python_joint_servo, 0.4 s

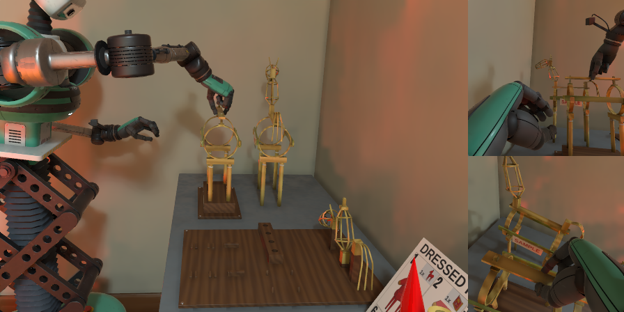R joints 103 15 -92 89 61 -67 91, 557 114 317, 2 32 -95, 100 -4 1, 7, tips 15 30 124, 16 60 125, 6 44 64, -10 41 57, -20 38 54. L joints -51 1 24 131 149 -36 -93, 314 271 196, 79 -50 -35, -57 -38 -73, 13, tips 15 -33 124, 21 -61 125, 4 -61 125, -12 -62 122, -28 -63 109. Torso joints 252. Base. Camera 479 -1209 524, 9 96 -26, 100 -9 4
right.servo_j([1.800, 0.259, -1.606, 1.562, 1.059, -1.168, 1.586])
right.gripper.move(0.007)
right.move_thumb(0.015, 0.030, 0.124)
right.move_index(0.016, 0.060, 0.125)
right.move_middle(0.006, 0.044, 0.064)
right.move_ring(-0.010, 0.041, 0.057)
right.move_little(-0.020, 0.038, 0.054)
left.servo_j([-0.896, 0.014, 0.411, 2.284, 2.607, -0.625, -1.631])
left.gripper.move(0.013)
left.move_thumb(0.015, -0.033, 0.124)
left.move_index(0.021, -0.061, 0.125)
left.move_middle(0.004, -0.061, 0.125)
left.move_ring(-0.012, -0.062, 0.122)
left.move_little(-0.028, -0.063, 0.109)
torso.move(0.252)
base.move(0.000, 0.000, 0.000)

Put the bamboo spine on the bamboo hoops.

right.servo_j([1.775, 0.258, -1.637, 1.564, 1.027, -1.138, 1.612])
right.gripper.move(0.000)
right.move_thumb(0.016, 0.045, 0.120)
right.move_index(0.018, 0.046, 0.121)
right.move_ring(-0.010, 0.042, 0.056)
left.servo_j([-0.895, 0.014, 0.409, 2.279, 2.606, -0.627, -1.633])
left.move_thumb(0.015, -0.032, 0.124)
left.move_middle(0.004, -0.061, 0.124)
left.move_ring(-0.012, -0.061, 0.122)
torso.move(0.253)
